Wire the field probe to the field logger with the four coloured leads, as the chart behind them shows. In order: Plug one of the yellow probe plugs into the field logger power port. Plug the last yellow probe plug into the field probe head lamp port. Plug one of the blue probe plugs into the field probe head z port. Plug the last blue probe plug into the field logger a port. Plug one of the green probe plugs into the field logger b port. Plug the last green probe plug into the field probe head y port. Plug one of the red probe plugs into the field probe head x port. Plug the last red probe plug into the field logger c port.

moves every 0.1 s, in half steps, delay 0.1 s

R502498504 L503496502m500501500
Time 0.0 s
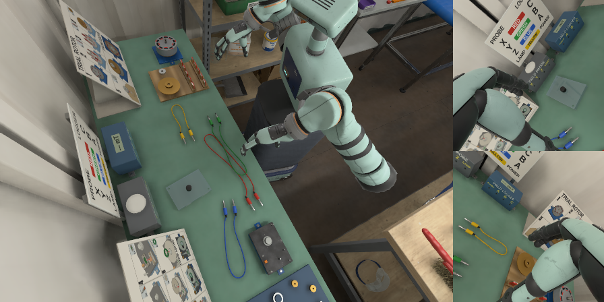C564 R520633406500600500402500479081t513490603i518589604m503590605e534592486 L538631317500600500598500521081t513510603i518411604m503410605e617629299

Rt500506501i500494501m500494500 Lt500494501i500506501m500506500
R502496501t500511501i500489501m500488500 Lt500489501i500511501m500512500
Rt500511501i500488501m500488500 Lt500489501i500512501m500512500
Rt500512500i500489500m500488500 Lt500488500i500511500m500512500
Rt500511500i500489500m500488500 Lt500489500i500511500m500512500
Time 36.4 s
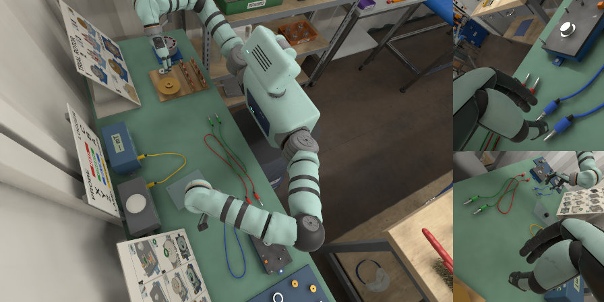C564 R458664419499600500542500409023t513522604i518557605m503557605e489640493 L521695287500600500402500482023t513479605i518443605m504443605e565638263

L503564499500500500500
L504550500
L504536500
L502524501
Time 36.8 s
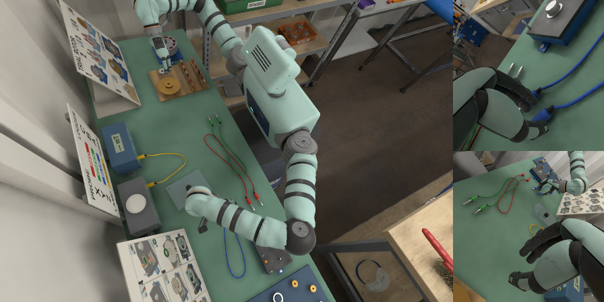C564 R458664419500600500542500409023t513522604i518557605m503557605e489640493 L522708287501600499402501482023t513479605i518443605m504443605e562645261

L502514501t500497500i500503500m500503500
L502506501t500494500i500505500m500505500
Li500505500m500505500
Lt499494500i500505500m500505500
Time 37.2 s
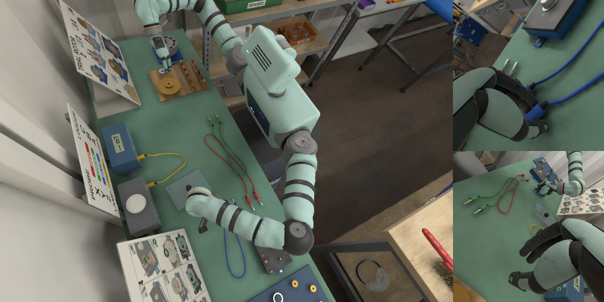C564 R458664419499600500542500409023t513522604i518557605m503557605e489640493 L521711287500600499402500482019t513477605i518446605m504446605e562647261

Lt499493499i500505500m500505500
Lt499492499i500505500m500505500
Lt499491499i500506500m500506500
Lt500496499i500502500m500502500
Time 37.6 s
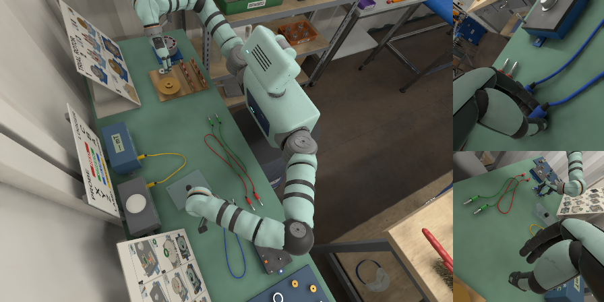C564 R458664419500600500542500409023t513522604i518557605m503557605e489640493 L521711287500600499402499482012t513475605i518451606m504451606e562647261

Lt500490497i500504498m500502498
Lt501484494i499508496m500503497
L504500500t501479492i499510495m500504497
L504484502t501481493m500505498
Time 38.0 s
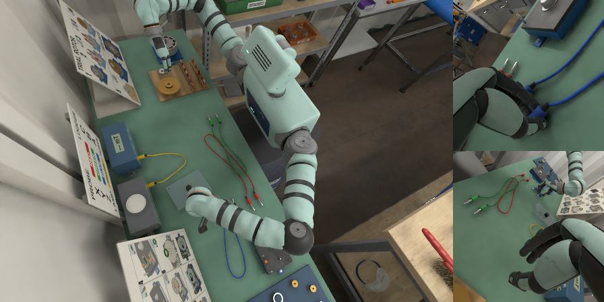C564 R458664419500600500542500409023t513522604i518557605m503557605e489640493 L521711287500600499402499482009t513474605i518452605m503452605e562647261

L499462506501496498500t501482494e496478505
L489442519500478500500i500511496
L479434537500458500500
L463442556500442500500
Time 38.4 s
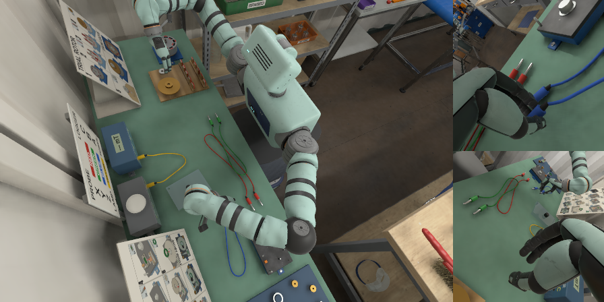C564 R458664419499600500542500409023t513522604i518557605m503557605e489640493 L519702290500600499405500470009t513473604i518451605m503451605e562643262

L452456571502430501500
L446474579502426501500
L443486582502426501500e466524507
L437492579502426501500
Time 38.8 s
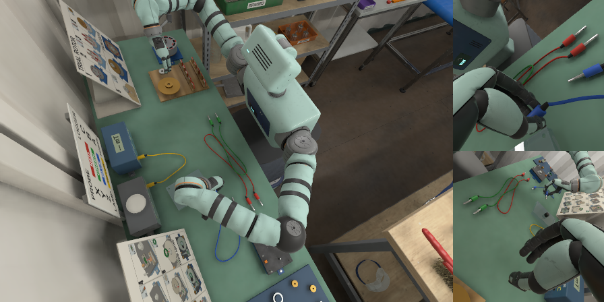C564 R458664419500600500542500409023t513522604i518557605m503557605e489640493 L508695306501600499431500427009t513473605i518452605m503451605e557646262

L431496574501426503500
L422498563501426503500
L415500547503424503500
L408504517503424503500
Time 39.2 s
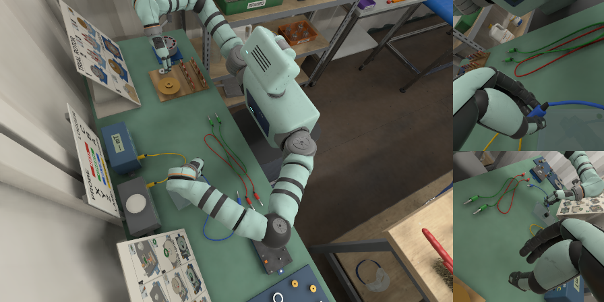C564 R458664419499600500542500409023t513522604i518557605m503557605e489640493 L492694320501600499480499402009t513473605i518452605m503451605e549650265

L408510489501426503500
L420518463500432504500
L436524447500440504500
L456524442501462503500m501507497
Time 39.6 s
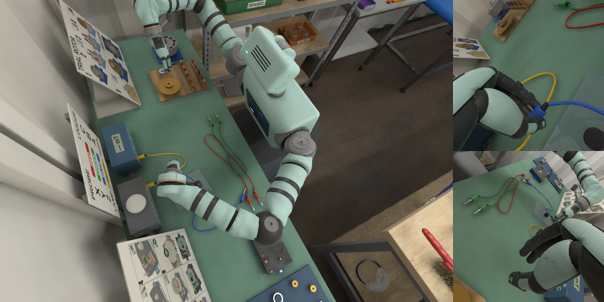C564 R458664419500600500542500409023t513522604i518557605m503557605e489640493 L473698317501600500532499405009t513473605i518452605m503451605e545654267

L469522448
L476520461
L482516472
L492508488
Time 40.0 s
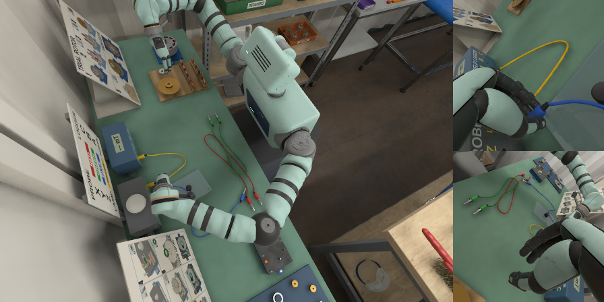C564 R458664419499600500542500409023t513522604i518557605m503557605e489640493 L466702307501600500542500409009t513473605i518452605m504451605e544657267

hold
L503498499
L503496499499498502500
Lt503483495
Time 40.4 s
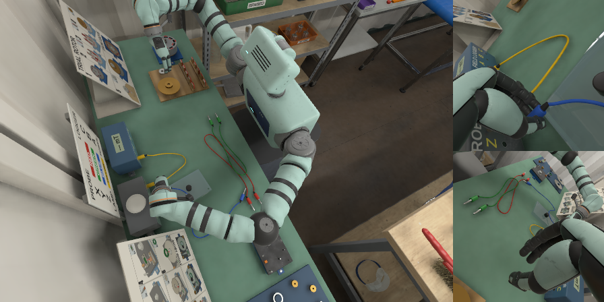C564 R458664419499600500542500409023t513522604i518557605m503557605e489640493 L465704306500600500542500409009t513473605i518452605m504451605e543658267

hold
hold
L497496497499498502500
L492494494498496505500
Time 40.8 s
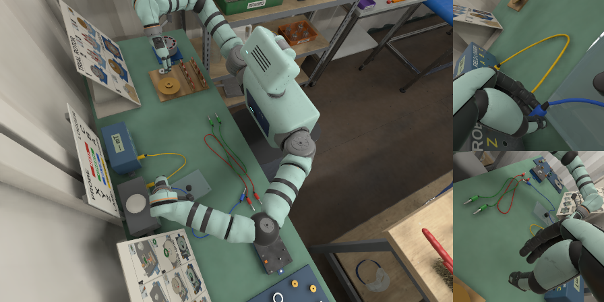C564 R458664419500600500542500409023t513522604i518557605m503557605e489640493 L465704306500600500543500410009t514473605i518452605m504452605e544658267

L487494494
L487496494
L488496492
L488496492
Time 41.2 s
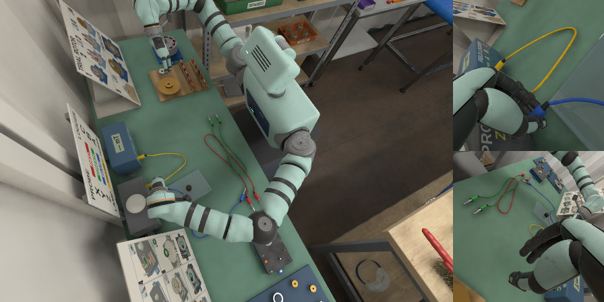C564 R458664419500600500542500409023t513522604i518557605m503557605e489640493 L462703304498600499545500410009t514473605i518452605m504452605e542658267

L489498491
L490498489
L487498490
L485498489
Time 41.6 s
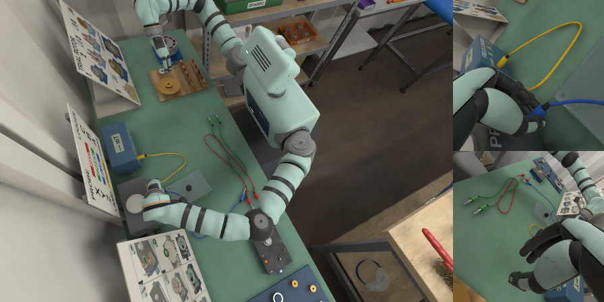C564 R458664419499600500542500409023t513522604i518557605m503557605e489640493 L459703303498600499544500410009t514473605i519452605m504451606e540658269

L489500491
hold
hold
Lt499483494i498512495
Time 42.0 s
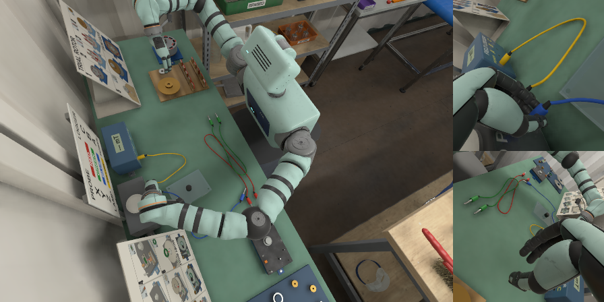C564 R458664419499600500542500409023t513522604i518557605m503557605e489640493 L457703302498600499544500410009t515473605i519452605m504451606e538658270

Lt499487496i498509497m500506497
L502498496t500496499i500503499m500502499
L503498497t500501500i501500500m500499500
L505498498500500500500t500501500i501499500m500499500
L509500500t500502500i500498500m500498500
L515500505501502498500t500502500i500498500m500498500
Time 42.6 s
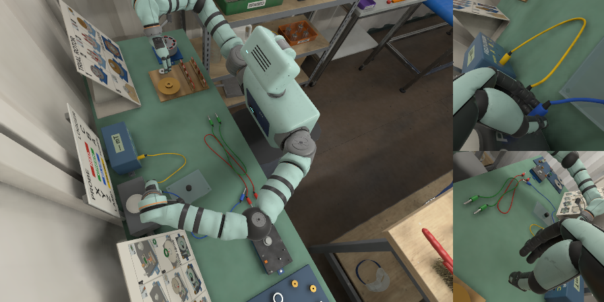C564 R458664419500600500542500409023t513522604i518557605m503557605e489640493 L457703302498600499544500410012t515474605i519450606m504449606e538658270

L522498510t498494499i499502499m499502499
L524498511502502496500t498492499i499502499m499502499
L518498508
L511498505501502498500t500497499i499502500m500502499
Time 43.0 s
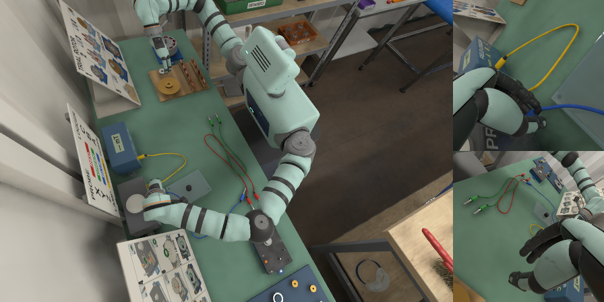C564 R458664419500600500542500409023t513522604i518557605m503557605e489640493 L461703303499600499543500410010t514472605i518450605m503448606e540658269

Lt501495498i499505499m500504499
Lt500494498
L502496501
L496496498t500493498i500503499
